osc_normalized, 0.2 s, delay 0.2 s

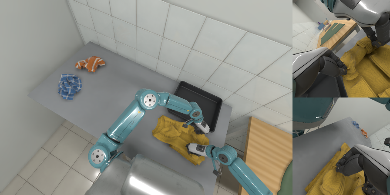R 435 -95 861, 1 -4 -100, -17 99 -4, 0, tips 14 38 124, 21 49 125, 4 48 124. L 570 -72 861, 0 -4 -100, -17 98 -4, 0, tips 14 -37 126, 21 -49 125, 6 -51 126. Base. Camera 158 97 1692, 41 25 -88, 63 -77 7

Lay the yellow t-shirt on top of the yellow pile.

[-0.005, 0.009, -0.005, 0.000, 0.000, 0.000, 0.48, -0.001, -0.117, 0.016, 0.001, 0.102, 0.013, 0.002, 0.072, 0.002, 0.001, 0.007, 0.001, 0.000, 0.000, 0.000, 0.46, -0.002, 0.128, 0.020, -0.001, -0.108, 0.019, 0.000, -0.062, 0.005, 0.000, 0.000, 0.000]
